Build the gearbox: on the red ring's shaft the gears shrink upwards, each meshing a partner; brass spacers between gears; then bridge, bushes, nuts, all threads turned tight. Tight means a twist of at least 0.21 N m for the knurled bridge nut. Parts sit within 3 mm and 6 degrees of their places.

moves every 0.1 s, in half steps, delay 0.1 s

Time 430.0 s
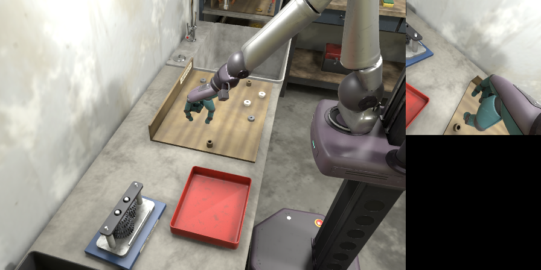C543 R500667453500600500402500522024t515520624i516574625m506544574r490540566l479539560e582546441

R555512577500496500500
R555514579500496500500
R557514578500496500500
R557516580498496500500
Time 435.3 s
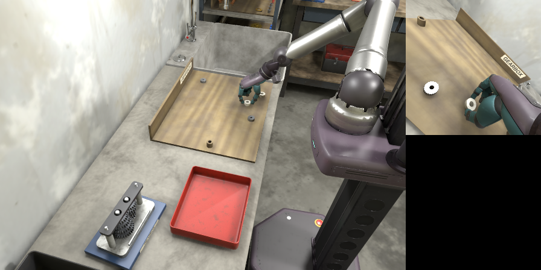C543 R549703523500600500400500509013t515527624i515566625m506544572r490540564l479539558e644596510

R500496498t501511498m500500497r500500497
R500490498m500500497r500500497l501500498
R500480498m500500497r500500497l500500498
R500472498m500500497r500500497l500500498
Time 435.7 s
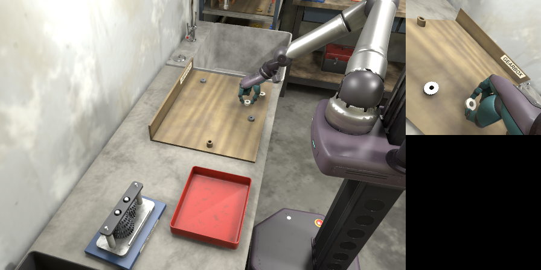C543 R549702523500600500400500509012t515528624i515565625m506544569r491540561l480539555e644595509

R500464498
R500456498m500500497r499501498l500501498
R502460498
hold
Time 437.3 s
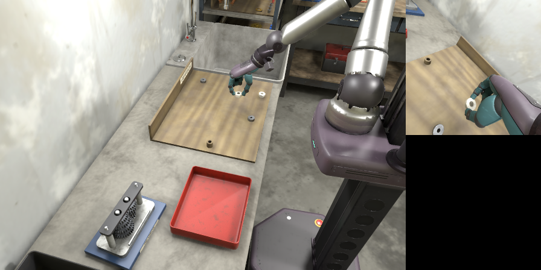C543 R532677499500600500400500509013t515528624i515565625m506545563r489543556l478542551e624565494

R429464392
R429466392
R429468394500502500500
R429470394
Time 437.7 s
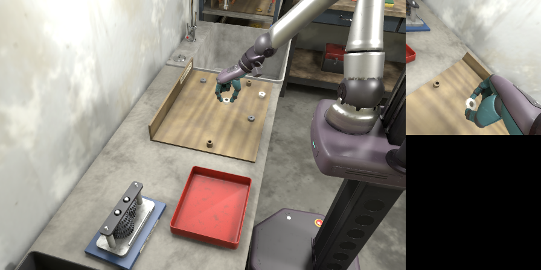C543 R519671480501600500400501509013t515528624i515565625m506545563r489543556l478542551e603552477

R429472396
R431474396500500502500
R433476398
R431476398500500502500e451492417
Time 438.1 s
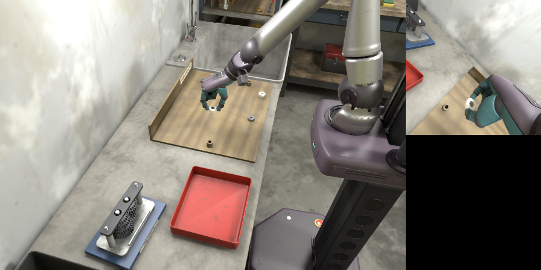C543 R506666461500600500401500510013t515528624i515565625m506545563r489543556l478542551e590547458

R431478396
R431478396
R429478392
R429480390
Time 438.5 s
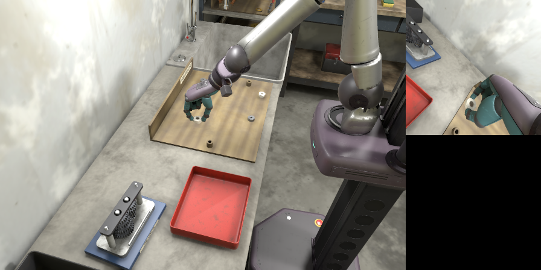C543 R493663443500600500401500510013t515528624i515565625m506545563r489543556l478542551e582547446

R427484391500502500500
R429484390
R429486390
R429486392e444528466
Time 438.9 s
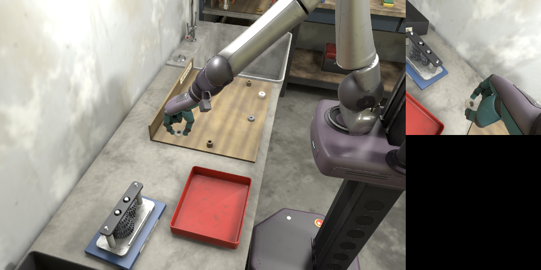C543 R479660422501600500401501511013t515528624i515565625m506545563r489543556l478542551e573550437

R427490393t502511497e440534468
R427492393e438538464
R427494393e437544458
R429496392e435550454
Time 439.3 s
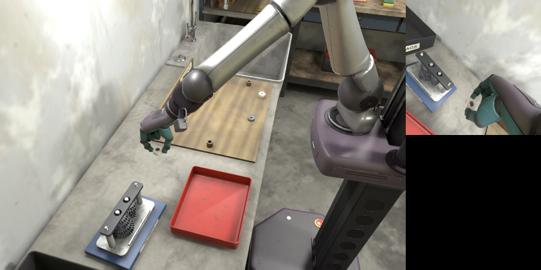C543 R466659402501600500401501511012t516528624i515566625m506545563r489543556l478542551e561557430

R429500392500502502500
R431506398
R436512404
R445518417
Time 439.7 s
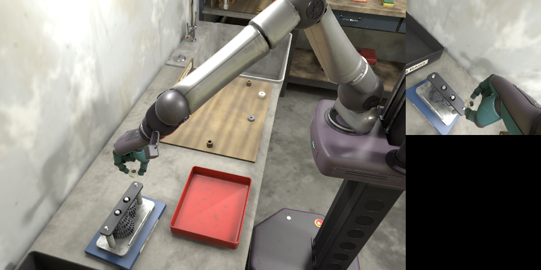C543 R453660383500600501401500512012t516528624i515566625m506545563r489543556l478542551e550568421

R454524433
R467528452
R480532469
R491524485
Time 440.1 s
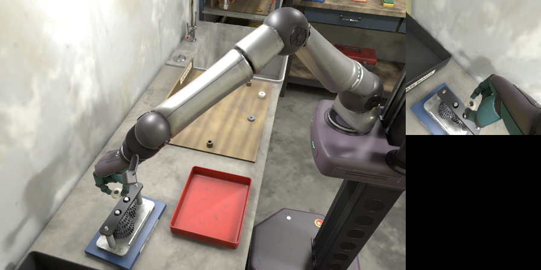C543 R445665373500600500401500512012t516528624i515566625m506545563r489543556l478542551e543578414

R498514494
hold
hold
hold
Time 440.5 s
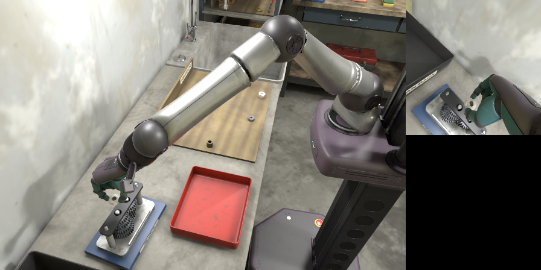C543 R445667372500600500401500512012t516528624i515566625m506545563r489543556l478542551e543579413

hold
hold
R504496504
R506496506
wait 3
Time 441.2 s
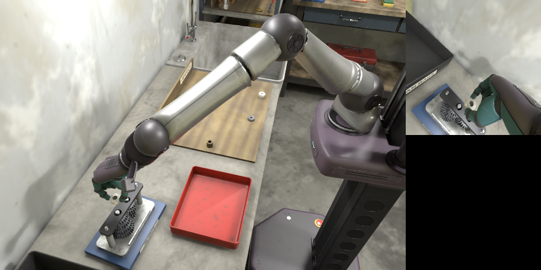C543 R445667372500600500401500512012t516528624i515566625m506545563r489543556l478542551e543578413

R500514494
R497528488
R499534488
R502528494t500510498
R502520500
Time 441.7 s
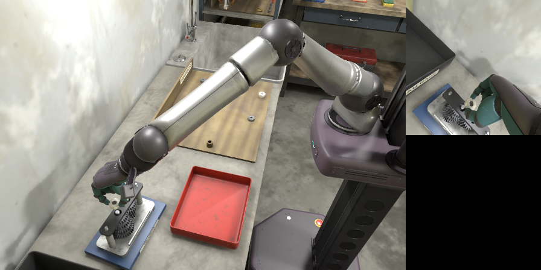C543 R444672370500600500401500512012t516528624i515566625m506545563r489543556l478542551e541582411

R502514504
R502512502
R504512502
R504510502
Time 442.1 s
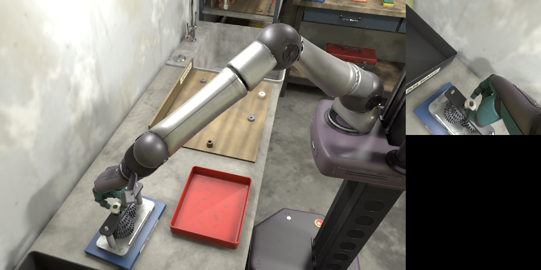C543 R444675370500600500401500512013t515528624i515566625m506545563r489543556l478542551e541583411

R504508504
hold
R502504504
R502504502
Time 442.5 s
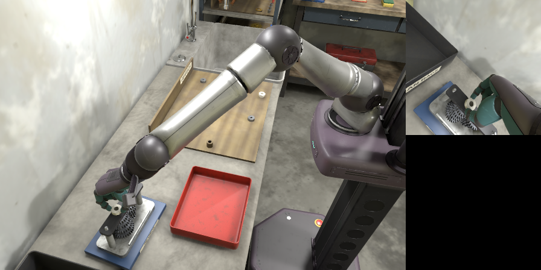C543 R445677370500600500401500512013t515528624i515566625m506545563r489543556l478542551e541583410

R502506502
R502506502
R502508502
R502506502
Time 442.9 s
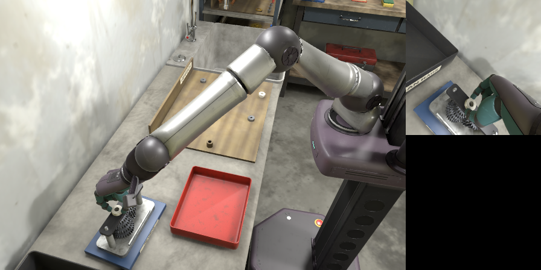C543 R445678371500600500401500512013t515528624i515565625m506545563r489543556l478542551e540584410

R502502502
hold
hold
Rt501508498i501493499
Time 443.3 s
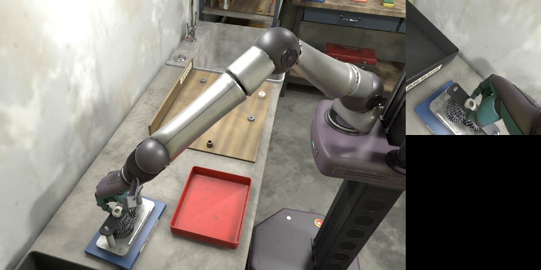C543 R445679371500600500401500512013t515528624i515565625m506545563r489543556l478542551e540584410

Rt500503499i500498499
R502496502t500499500i500501500
R502494502t500497500i500503500
R502482502t500495500i500505500
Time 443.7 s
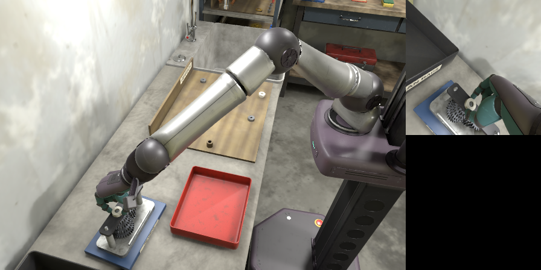C543 R445679371500600500401500512015t515526624i515567625m506545563r489543556l478542551e540584410

R504466504t500493500i500507500m500499505r500498504l500498503e503488514
R513450515t500495500i500504500m500499506r500499503l501497505
R526442532500502500500t500498500i500502500m500500506r500498506
R544448557500512500500m500500506r500499504l501499504
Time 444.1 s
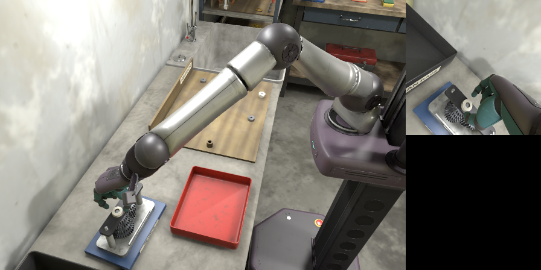C543 R445673372500600500401500512024t515520624i515573625m506544568r490542559l478540554e543579413

R561458580500520500500m500500505r500500504l500500504
R572470597500528500500r500500502
R577478603500530498500m500500502r500500502
R577486605500532498500r500500502l501500501
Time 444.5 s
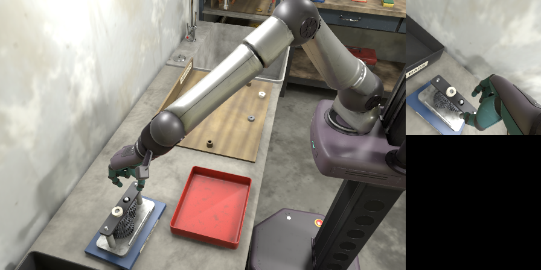C543 R456666386499600500403499525024t515520624i515573625m506544573r490541564l478539559e553566417

R579492607500532498500
R579496607500532500500r500499501e553454521
R579496607500532500500
R579498607500532500500
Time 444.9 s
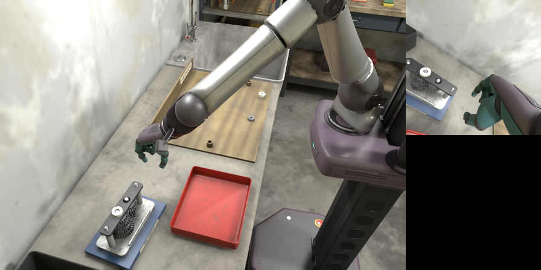C543 R470664405500600499410500544024t515520624i515573625m506544574r490540566l479539559e563557421

R579500607502532498500
R579504605502530498500
R579506605502530500500
R579506607500532500500
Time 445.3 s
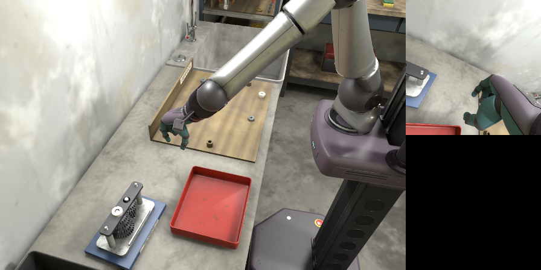C543 R484665425500600500420500560024t515520624i515573625m506544574r490540566l479539559e572551423

R579506607500532500500
R579508607500532500500
R579510605500532498500
R579512605500532498500
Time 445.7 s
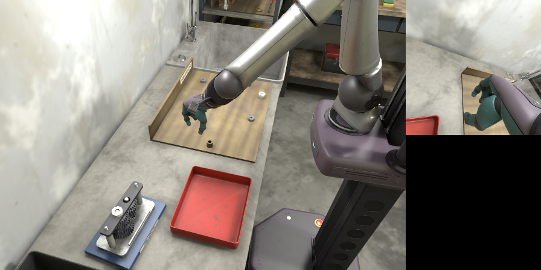C543 R498666444499600500434500575024t515520624i515573625m506544574r490540566l479539559e578548426

R579512605500530500500e520490523
R579512605502530500500
R579512607502532500500
R579514605500532500500
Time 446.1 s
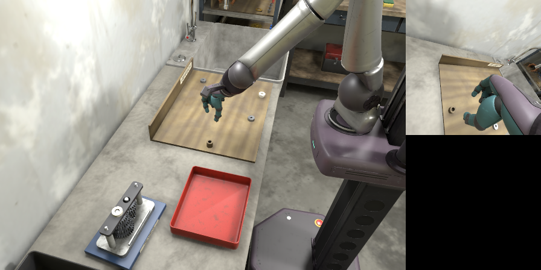C543 R512669463500600500450500587024t515520624i515573625m506544574r490540566l479539559e581547430

R579518605500532500500
R579518605500530500500
R579518605500530500500
R579520603500532500500
